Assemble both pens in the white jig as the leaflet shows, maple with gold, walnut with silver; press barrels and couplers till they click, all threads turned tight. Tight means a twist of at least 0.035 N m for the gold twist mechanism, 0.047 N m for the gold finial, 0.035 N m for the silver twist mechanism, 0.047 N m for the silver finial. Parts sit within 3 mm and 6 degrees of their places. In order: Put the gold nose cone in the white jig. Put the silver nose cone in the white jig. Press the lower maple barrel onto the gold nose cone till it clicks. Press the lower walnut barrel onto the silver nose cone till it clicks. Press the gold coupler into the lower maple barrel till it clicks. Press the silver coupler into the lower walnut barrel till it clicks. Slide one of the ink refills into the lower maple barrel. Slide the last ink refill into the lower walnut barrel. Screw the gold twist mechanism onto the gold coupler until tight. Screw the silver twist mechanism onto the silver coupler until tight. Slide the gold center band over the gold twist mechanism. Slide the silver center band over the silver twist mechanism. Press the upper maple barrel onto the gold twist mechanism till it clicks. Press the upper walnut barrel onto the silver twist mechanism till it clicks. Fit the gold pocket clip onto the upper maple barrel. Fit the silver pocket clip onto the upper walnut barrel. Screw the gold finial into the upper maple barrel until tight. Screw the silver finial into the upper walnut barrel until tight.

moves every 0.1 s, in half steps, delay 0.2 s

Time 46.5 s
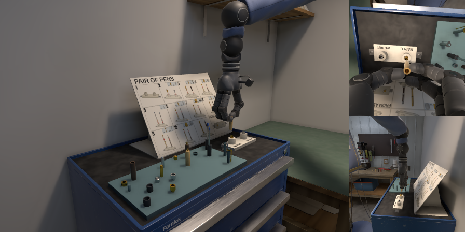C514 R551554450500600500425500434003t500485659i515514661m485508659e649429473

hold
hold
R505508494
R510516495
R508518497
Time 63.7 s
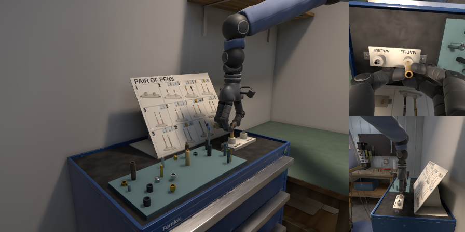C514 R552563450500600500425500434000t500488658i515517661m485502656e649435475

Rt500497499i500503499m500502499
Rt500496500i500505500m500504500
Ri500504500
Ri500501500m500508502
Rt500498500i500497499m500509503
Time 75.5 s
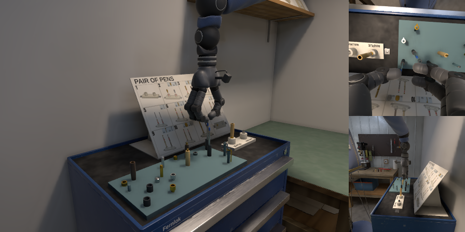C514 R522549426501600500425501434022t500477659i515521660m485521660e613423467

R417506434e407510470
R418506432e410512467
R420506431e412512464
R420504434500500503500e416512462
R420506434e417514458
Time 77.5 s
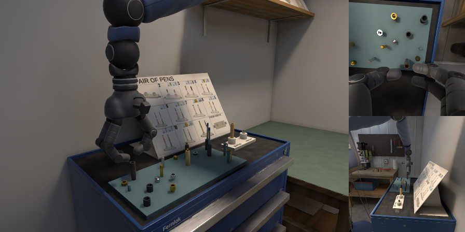C514 R471562385500600500425500434022t500477659i515521660m485521660e555433439

R500520497
R500514497
hold
hold
Rt500505500i500496500m500496500
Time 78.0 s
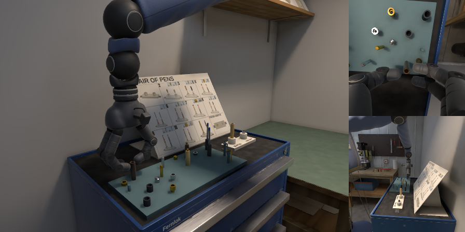C514 R471567385500600500425500434022t500477659i515521660m485521660e554436439

Rt500506500i500495500m500495500
Ri500495500m500495500
Rt500504500i500495500m500495500
Rt500503500i500495500m500495500
Rt500503500i500495500m500495500
Rt500499500i500499500m500495500
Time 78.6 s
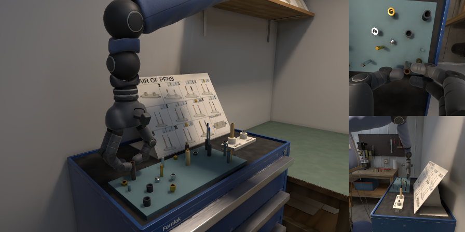C514 R471567385500600500425500434010t500483659i515515660m485516660e554436439

Rm500495500
Rm500495500
Rt500502499i500497499m500500499
Rt500504498i500496498m500500498
Rt500506497i500495498m500499498
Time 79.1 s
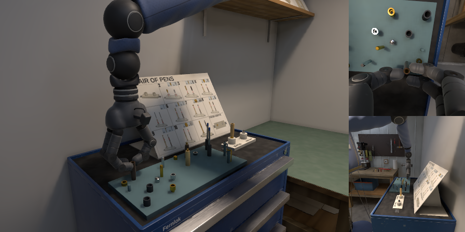C514 R471567385500600500425500434006t500483659i515514661m485508660e554436439

hold
Ri500495498
Rt500503498i500496498m500500501
Rt500502499m500501501
hold
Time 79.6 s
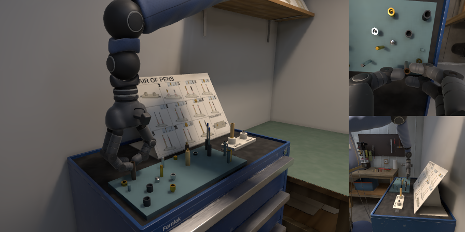C514 R471567385500600500425500434004t500484658i515514661m485508659e554436439

R500496497m500501500
R500482497
R500466497
R501448498e508466497
R507434501
R525428517
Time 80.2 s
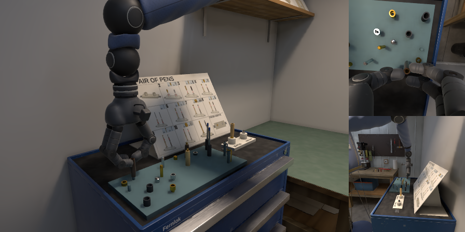C514 R471564385500600500425500434005t500484659i515514661m485509659e555434439

R545432534
R563446549t500503499
R574462558m500499500e577474545
R577472561t500504498m500499499e581478546
R578476562i500495497e584486546
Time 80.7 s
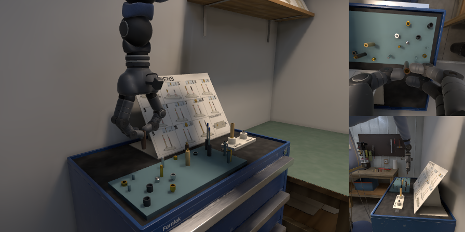C514 R480547392499600500425499434005t500484659i515514661m485509659e568423446

R580478561e588492545
R580480561t500503498e589494540
R581480562e592492537
R580478564t500504498
R578480562t500503498
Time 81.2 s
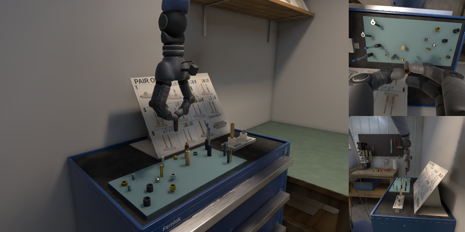C514 R504540412499600500425499434004t500485659i515514661m485508658e599417461

R578478562t500504498e596500527
R580478561t500503498e595498521
R580478561t500504498e596502520
R580480561i500494497m500499500e599506517
R578480562e597508513
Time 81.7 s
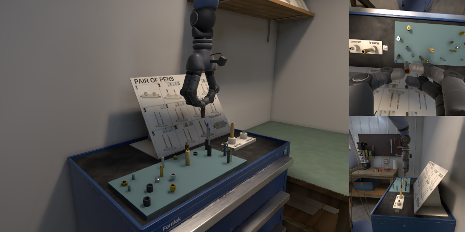C514 R527535431499600500425499434004t500485658i515514661m485508658e627417468

R581480562e596510509
R578478562e595512506
R577482561e592518503
R577488561t500505498i500493497m500499500e591522502
R577508558e581530501
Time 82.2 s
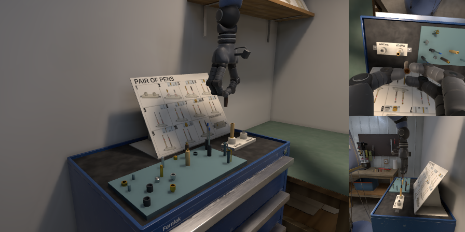C514 R549530449499600500425499434003t500485659i515514661m485507658e656419470

R569532552e570538502
R543558532t500504498i500494497e537542506
R518576513t500503498m500501500e505540510
R502574501501500498500t500504498e491534511
R500560497i500493497e491526508
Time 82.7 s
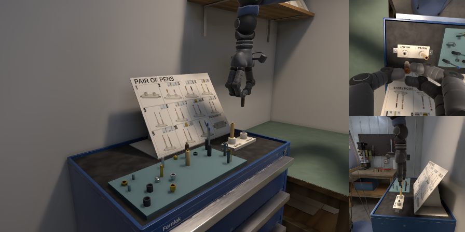C514 R565537463499600499425499434003t500485659i515514661m485506658e671427471

R501544496m500499500e498524506
R503528497t500505498
R501514496t500504498m500499500
Rt500503499i500494498m500501501
Rt500502499m500502501
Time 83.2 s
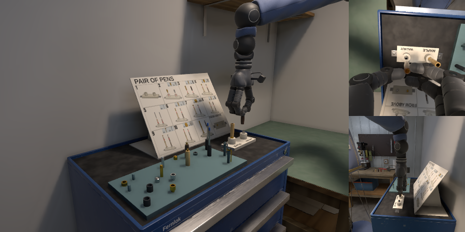C514 R566553463500600500425500434003t500485659i515514661m485507658e668433473

hold
Ri500495497
hold
R504502495
R507510495
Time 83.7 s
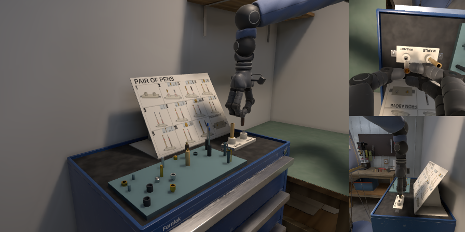C514 R566553463500600500425500434004t500485659i515513661m485508659e668433473

R507516495
R505518494
R502514494
R501506496
R500502497
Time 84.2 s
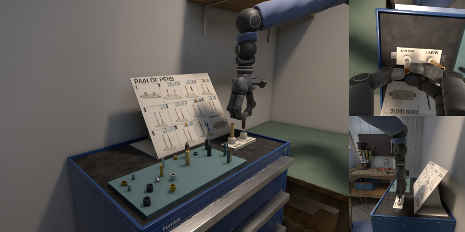C514 R567558463500600500425500434004t500485659i515513661m485508659e668436473

hold
R500500497
hold
Rt500503498
Ri500494497m500499500
Rt500504498
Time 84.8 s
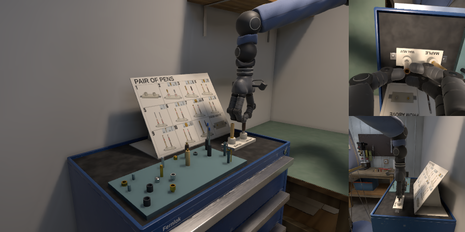C514 R567559463500600500425500434004t500485659i515513661m485508659e668436473

R501498498t500507496i500491496m500496498
R504500498t500512493i500488493m500493496
R506502500t500515491i500485492m500492495
R504504498t500514491
R501508498t500514491m500496498
R501510498i500483491
R501512498t500513492i500482491
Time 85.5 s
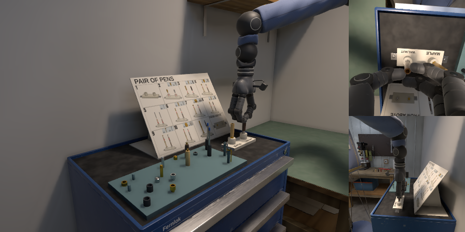C514 R567559463500600500425500434000t500486659i515515661m485501655e669437473

R501512498
R503512497
R503512497
hold
hold
